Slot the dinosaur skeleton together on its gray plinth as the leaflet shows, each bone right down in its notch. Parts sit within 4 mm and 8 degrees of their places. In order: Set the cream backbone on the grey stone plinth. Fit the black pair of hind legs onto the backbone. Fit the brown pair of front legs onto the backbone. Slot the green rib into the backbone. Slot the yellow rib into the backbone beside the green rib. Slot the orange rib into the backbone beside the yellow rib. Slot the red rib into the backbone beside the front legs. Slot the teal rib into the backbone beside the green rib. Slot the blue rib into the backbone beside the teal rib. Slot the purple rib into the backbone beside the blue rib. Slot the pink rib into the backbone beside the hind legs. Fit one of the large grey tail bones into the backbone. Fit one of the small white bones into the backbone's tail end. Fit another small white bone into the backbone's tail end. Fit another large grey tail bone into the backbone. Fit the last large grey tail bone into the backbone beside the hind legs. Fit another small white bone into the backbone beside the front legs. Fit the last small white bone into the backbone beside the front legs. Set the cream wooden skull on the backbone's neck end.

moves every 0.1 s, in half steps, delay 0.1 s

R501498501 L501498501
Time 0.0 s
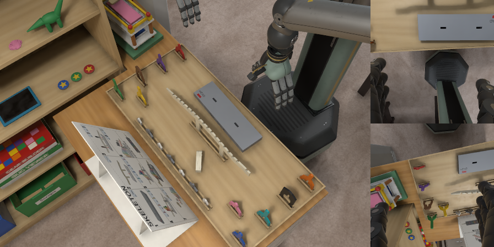C562 R484727480501600501550500413126t500425645i523574647m500574647r477574647e493629549 L552746412500600500450500587126t500576645i523426647m500426647r477426647e604644372

Li500498499r500498499
Li500490495r500490495
Li500486493r500486493
Li500480489r500480489
Li500484491r500484491
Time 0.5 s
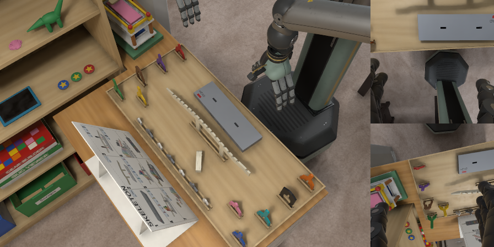C562 R484727480501600501550500413126t500425645i523574647m500574647r477574647e493629549 L552746412500600500450500587126t500576645i523416642m500426647r477416642e604644372

Li500487491r500487491
Li500491492r500491492
Li500494495r500494495
hold
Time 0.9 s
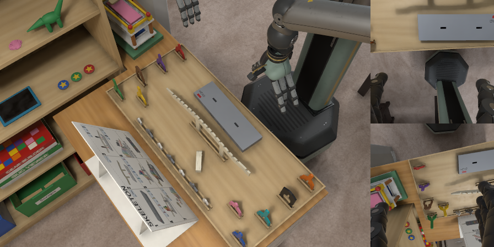C562 R484727480501600501550500413126t500425645i523574647m500574647r477574647e493629549 L552746412500600500450500587126t500576645i523400631m500426647r477400631e604644372

B502505503
B507516511
B512531520
B516543528
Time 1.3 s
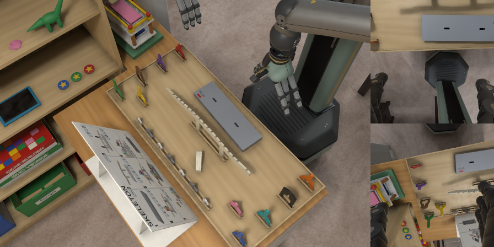C562 R485727475501600500552499414126t500425645i523574647m500574647r477574647e493629544 L554746407500600499448501585126t500576645i523397629m500426647r477397629e607644369

B518548531
R508498491 B518546531
B514536524
B508522515
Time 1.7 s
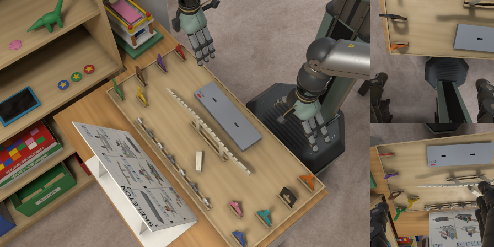C562 R494728437500600502559501420126t500425645i523574647m500574647r477574647e495629512 L569747377500600501440499580126t500576645i523397629m500426647r477397629e623644348

hold
hold
hold
hold
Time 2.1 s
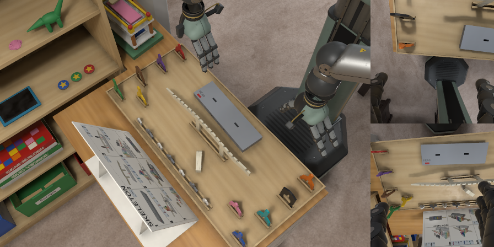C562 R495727436501600500560500420126t500425645i523574647m500574647r477574647e495629505 L571746376500600499439501580126t500576645i523397629m500426647r477397629e627644343

hold
hold
hold
hold
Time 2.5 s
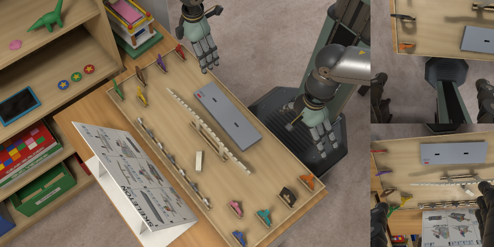C562 R495728434501600501561501420126t500425645i523574647m500574647r477574647e496629503 L571747374500600500439500579126t500576645i523397629m500426647r477397629e628644343

hold
hold
R507494480500508500500t500502500i500497500m500497500r500497500 L496482488500490500500t500497500m500503500
R516488455499520498500t500506500i500494500m500494500r500494500 L492466473500478500500t500494500m500506500
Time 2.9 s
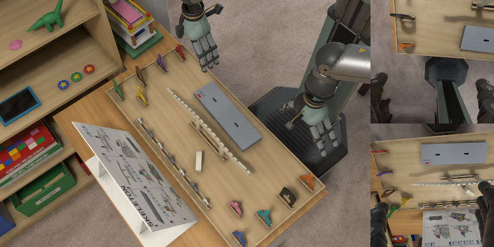C562 R495727435501600501560500420126t500425645i523574647m500574647r477574647e496629504 L571746375500600500439500579126t500575645i523397629m500426647r477397629e628644343

R520484447497540500500t500509500i500491500m500491500r500491500 L491462469502460499500t500491500m500509500
R518484451497556500500t500511500i500490500m500490500r500490500 L495466474503442498500t500490500m500510500
R516484458494562499500t500510500i500490500m500490500r500490500 L493464478503436498500t500490500m500511500e502474506
R514486462494566499500t500508500i500489500m500489500r500489500e511496471 L493464480502434499500t500492500m500511500e505466506
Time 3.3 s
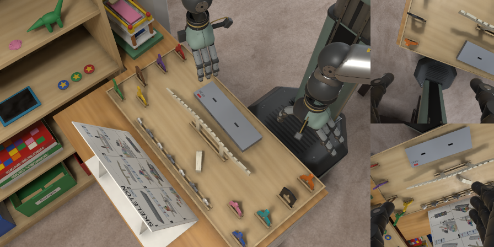C562 R499724423501600499530499405110t500435646i523563647m500563647r477563647e497630496 L569738368501600502415500553111t500566645i523397629m500437647r477397629e631642342

R513488465494564499500t500506499i500489499m500489499r500489499e516488468 L492468483502434499500t500493500m500511500e505482504
R515486463496564501500t500506499i500489499m500489499r500489499e512496470 L494470482502434499500t500494500m500510500
R516486462496566501500t500506500i500489500m500489500r500489500e511502469 L494470479502432499500t500494499m500504500e505486504
R515488461496564501500t500507499i500489500m500489500r500489500e519492465 L495472481504434499500t500493499m500504500e505482504
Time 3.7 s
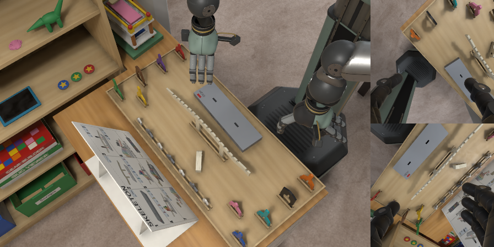C562 R502722414499600495482495402090t500442645i523550646m500550646r477550646e500629490 L567731364500600504400500505091t500558646i523397629m500449647r477397629e633637343

R514488462494564502500t500509499i500489500m500489500r500489500e521492461 L494472482503434500500t500496500m500501500e507486502
R514484459495566504500t500510500i500488500m500488500r500488500 L495472484503432500500t500500501i500501501m500508500r500501501e510494500
R517484457497564502500t500510500i500488500m500488500r500488500 L496472485503434500500t500502500i500500499m500501500r500500499
R517484454497560502500t500510500i500488500m500488500r500488500 L495472484501434502500t500498500e507492502
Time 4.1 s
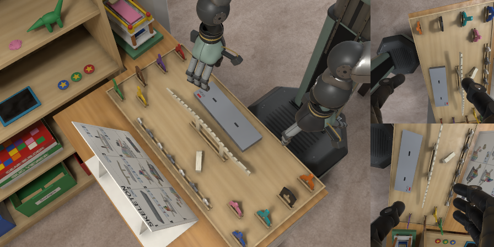C562 R505719405495600494438492422068t500451645i523537646m500537646r477537646e504628482 L566726359498600506410501456083t500554646i523398630m500454647r477398630e636634343

R516486458497538502500t500510500i500490500m500490500r500490500 L494474482501434502500t500498499i500499499m500500499r500499499e506480505
R513490467498514501500t500510500i500495500m500495500r500495500 L493472485501434502500t500493500i500499499m500508500r500499499e508484504
R508494484t500511500i500496500m500496500r500496500 L495472486501434502500t500498500i500497497m500499500r500497497e508494501
Rt500512500 L495472486501434502500t500498500i500496497r500496497
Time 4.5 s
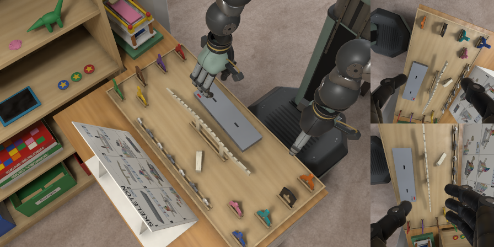C562 R508717396492600495421491439047t500462645i523527646m500527646r477527646e509629473 L564720355493600505442500418077t500551645i523400632m500456647r477400632e640631344

Rt500501500i500499500m500499500r500499500 L493470485501434504500e505488504
R499498506t500504499i500497499m500497499r500497499 L493470485500434503500e503478508
Rt500502500i500500501m500500501r500500501 L493470485500432503500i500499499r500499499e498482507
Rt500505500i500500501m500500501r500500501 L492470483500434503500e497494502
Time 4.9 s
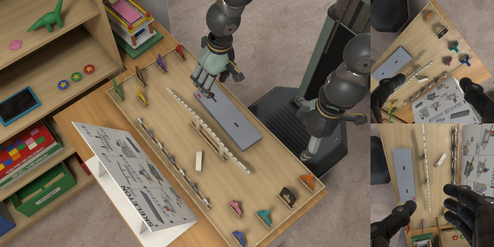C562 R508717396492600494422490439039t500468645i523524646m500524646r477524646e510629472 L563714351490599501489500401080t500550645i523397629m500452647r477397629e642628345

Ri500501500m500501500r500501500 L493468480500434503500e495482506
Ri500498499m500498499r500498499 L494468479500434503500e491472512
Rt500502500i500500499m500500499r500500499 L493462480498432504500e487474513
Ri500501500m500501500r500501500 L493462480498438501500e483474513
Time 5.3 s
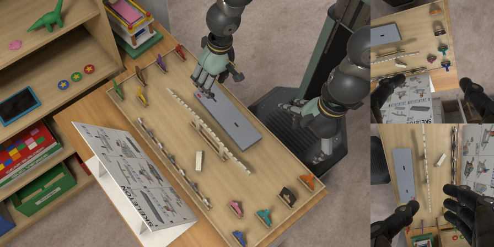C562 R508717396492600494422490439035t500472645i523524646m500524646r477524646e510628472 L561707346488599496539501408080t500550645i523397629m500452647r477397629e642624346

L491464479498460501500e482470516
Rt500501500 L491468482498482501500e485476514
L495480491
L500492500
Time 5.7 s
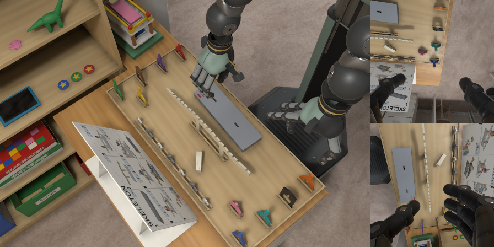C562 R507717396492600494422490439035t500473645i523525646m500525646r477525646e510629472 L559701341489599492561501421080t500550645i523397629m500452647r477397629e640619349

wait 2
L501498504
hold
R501498504 L501496504
R502496506 L502496506
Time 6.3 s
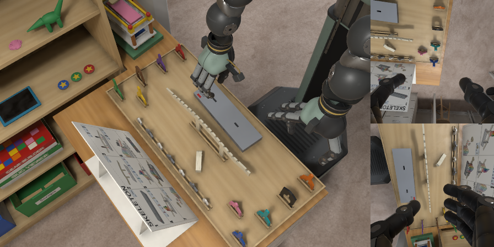C562 R508717396492600494422490439034t500473645i523525646m500525646r477525646e510629472 L560700341489599492561501421080t500550645i523397629m500452647r477397629e640618349

hold
R501498504
hold
hold
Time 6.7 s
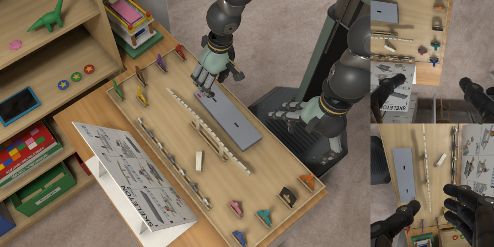C562 R508716396492600494422490439034t500473645i523525646m500525646r477525646e509628472 L560700341489599492561501421080t500550645i523397629m500452647r477397629e640618349

R501502504 L501500504
R501508504e502512496 L501508504e493510500
R501518504e502522496 L501518504e493522500
R501530504e502534496 L500528503e493532500
R500538503e502542496 L500538503e493538500
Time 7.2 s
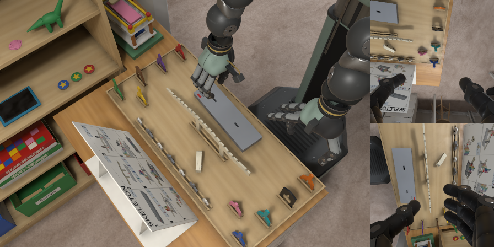C562 R508719396492600494422490439034t500473645i523525646m500525646r477525646e509631472 L560703341489599492561500421080t500550645i523397629m500452647r477397629e640620349

R500546503500502500500e501548494 L502548503e494546499
R501550504e499550496 L502550503e493548498
R501544504e500546497 L500542503e492544499
R501538504e500542497 L501538504e493542500
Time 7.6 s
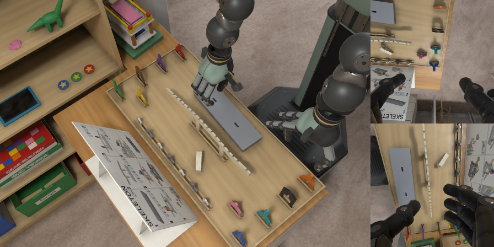C562 R508729396492600495421490439034t500473645i523525646m500525646r477525646e509640472 L560713341489599492561500421080t500550645i523397629m500452647r477397629e640630349

R501538504e502542496 L501538504e493542500
R501536504e502542496 L502536503e494540502
R502538503e502544496 L502538503e494542502
R501540502e502544496 L500538503e493542500
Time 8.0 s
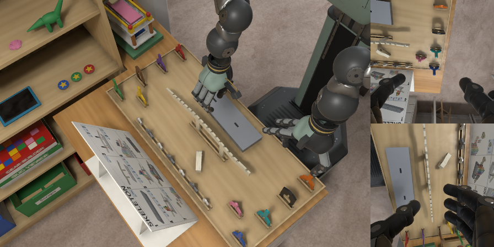C562 R508738396492600495421490439034t500473645i523525646m500525646r477525646e509649472 L560722341489599492561500421080t500550645i523397629m500452647r477397629e640638349

R500542503e500544497 L500540503e492544499
R500538503e500542497 L501538504e493540500
R501536504e500542497 L501536504e494540502
R501538504e500544497 L501538504e493542500
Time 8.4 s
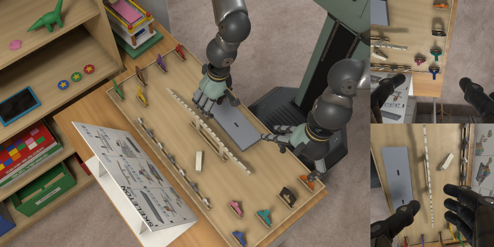C562 R508747396492600494421490439034t500473645i523525646m500525646r477525646e509658472 L560731341489599492561500421080t500550645i523397629m500452647r477397629e640647349

R501538504e500542497 L502536503e493542500
R502536503e502540496 L501534502e494540502
R502540503e502544496 L500540503e493542500
R500540503e500544497 L501540504e493542500
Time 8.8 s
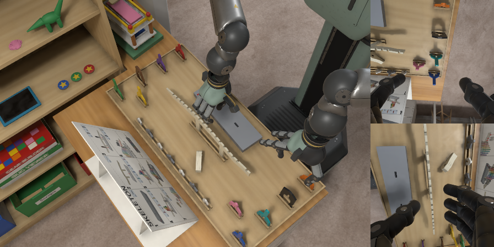C562 R508755396492600494421490439034t500473645i523525646m500525646r477525646e509667472 L560739341489599492561500421080t500550645i523397629m500452647r477397629e640656349

R500538503e500542497 L501538504e493542500
R500538503e500542497 L500538503e494542499
R501534504e500540497 L501534502e494538502
R501524504e503534498 L502524503e495534504
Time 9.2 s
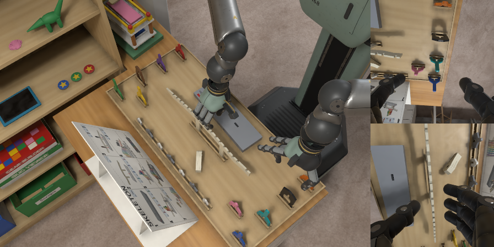C562 R508764396492600494421490439034t500473645i523525646m500525646r477525646e509676472 L560748341489599492561500421080t500550645i523397629m500452647r477397629e640665349

R502514503e503522498 L501512504e495524504
hold
hold
R500500503
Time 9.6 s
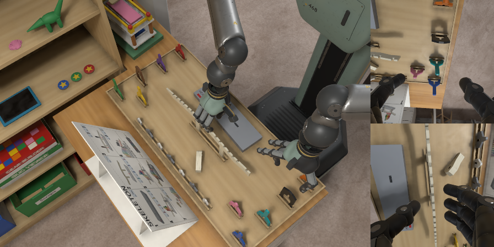C562 R508768396492600494421490439034t500473645i523525646m500525646r477525646e510680472 L560752341489599492561501421080t500550645i523397629m500452647r477397629e640670349

hold
hold
R499518506t500502500i500498500m500498500r500498500
R498536507497498500500i500499500m500499500r500499500
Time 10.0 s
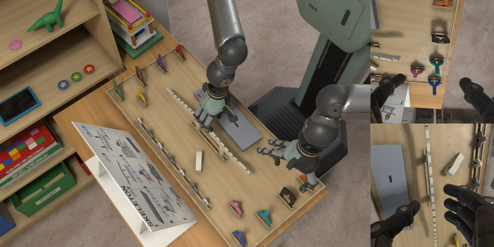C562 R508768396492600495421490439034t500473645i523525646m500525646r477525646e510680472 L560752341489599492561500421080t500550645i523397629m500452647r477397629e640670349

R498540507t500506499i500497500m500497500r500497500
R498530504t500502500
R502516503t500504499
Rt500499500
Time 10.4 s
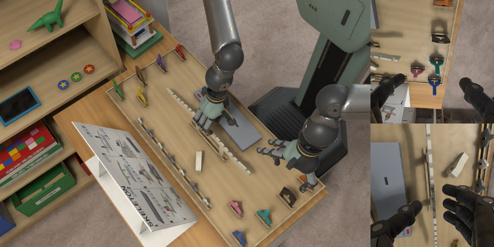C562 R507776397493600493422490439029t500477644i523523646m500523646r477523646e507685472 L560752341489599492561500421080t500550645i523397629m500452647r477397629e640670349

hold
hold
R491508502502502499500t500501500i500499500m500499500r500499500
R486520498t500504500i500496500m500496500r500496500
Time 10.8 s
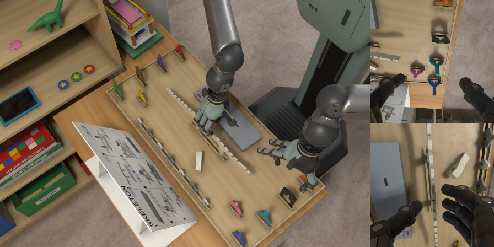C562 R507776397492599493422490439028t500476644i523522646m500522646r477522646e507685472 L560752341489599492561501421080t500550645i523397629m500452647r477397629e640670349

R489530499
R496534501i500496500m500496500r500496500
R500534503t500504500i500496500m500496500r500496500
R502532503i500496500m500496500r500496500
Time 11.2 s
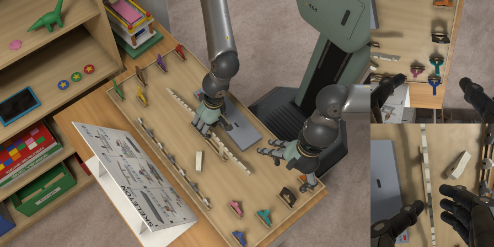C562 R505782396493600494421491439021t500480644i523519646m500519646r477519646e507689471 L560752341489599492561501421080t500550645i523397629m500452647r477397629e640670349

R501522504t500503500i500496500m500496500r500496500
R501514504t500503500i500496500m500496500r500496500
R500506503t500503500i500496500m500496500r500496500
Rt500503500i500496500m500496500r500496500
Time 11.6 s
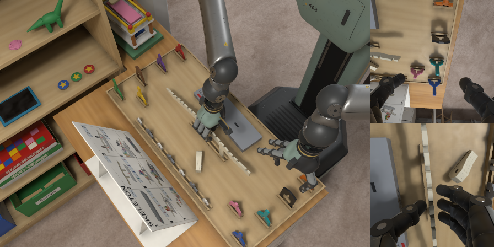C562 R505788396493600494421491439014t500483644i523514646m500514646r477514646e507692470 L560752341489599492561501421080t500550645i523397629m500452647r477397629e640670349

Rt500503500i500496500m500496500r500496500
Rt500503500i500495500m500495500r500495500
Rt500503501i500495500m500495500r500495500
Rt500503501i500495500m500495500r500495500
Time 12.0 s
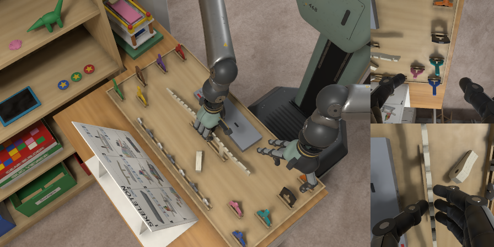C562 R505788396493600494421491439006t500486644i523510646m500510646r477510646e507693470 L560752341489599492561501421080t500550645i523397629m500452647r477397629e640670349

R501498502t500501500i500499500m500499500r500499500
Rt500506497i500498499m500498499r500498499
Rt500511494i500496497m500496497r500496497
Rt500512494i500495497m500495497r500495497
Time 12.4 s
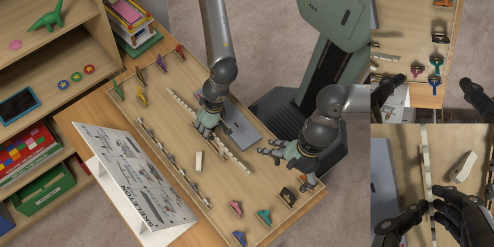C562 R505788396493600494421491439003t500487645i523508647m500508647r477507647e507693470 L560752341489599492561501421080t500550645i523397629m500452647r477397629e640670349

Rt500512495i500493497m500493497r500493497
R502498503
R502486503e504490499 L505510504t500503500m500496500
R502462506e506476501 L516530505t500507500m500492500
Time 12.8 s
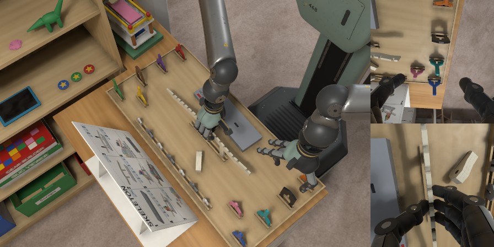C562 R505788396493600494421491439001t500488644i523507646m500507646r477507646e507693470 L560752341489599492561500421080t500550645i523397629m500452647r477397629e640670349

R505452509500488500500e502472509 L528556506t500510500m500489500
R508458514500464500500e498470517 L535578506498500504500t500510500m500490500
R510470520500446500500e496472521 L535586506499500506500t500508500
R509478521500438500500e494476522 L529578505499500506500
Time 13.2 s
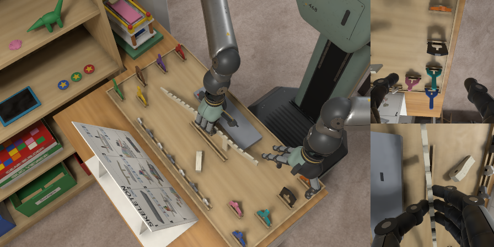C562 R506780398494600493433491426001t500488644i523507646m500507646r477507646e507686473 L566766342487599491561501421101t500559645i523397629m500441647r477397629e645676346

R509482521502436499500e494480522 L519564505
R509486521500436500500e496480518 L509544505
R508488524500436500500e496480518 L505526504e498522494
R511490521500438500500e499482516
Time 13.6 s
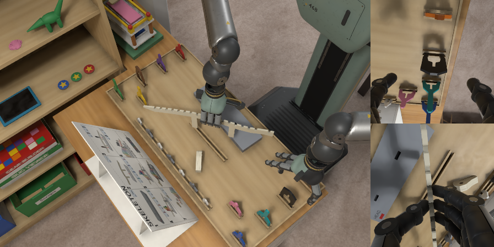C562 R508776402498600491475491404001t500488644i523507646m500507646r477507646e505681478 L569779342486599491561502421105t500562646i523397629m500440647r477397629e648683344

R510490520500438500500 L502500503
R510492520500436500500
R510494520500436500500
R510494523500436500500
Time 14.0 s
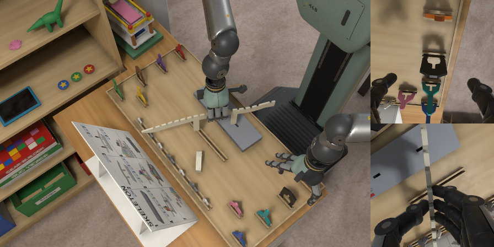C562 R511775406502600491523491403001t500488644i523507646m500507646r477507646e505677482 L569780342486599491561502421106t500563645i523397629m500440647r477397629e649685343

R509494521500438500500e506480505
R510496520500436500500
R512496519500436500500
R510498520500438500500
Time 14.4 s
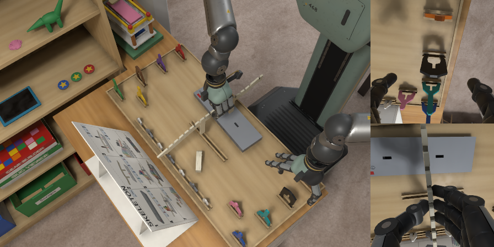C562 R513774410507600493565491425001t500488644i523507646m500507646r477507646e506673484 L569780342486599491561502421106t500563645i523397629m500440647r477397629e649685343

R510498523500436500500
R510498523500436500500e513480497
R511498521500436500500
R513500520500436500500
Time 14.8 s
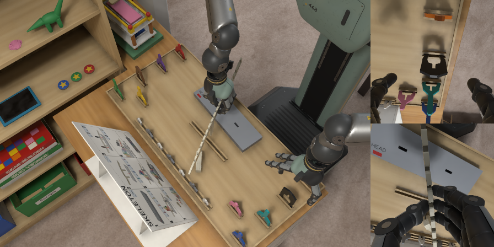C562 R515774414509600497593490464001t500488644i523507646m500507646r477507646e507669485 L569780342486599491561502421106t500563645i523397629m500440647r477397629e649685343

R511500521500436500500
R511502521500436500500e503498498
R511504524500436500500e502500499
R511506524500438500500e505496496
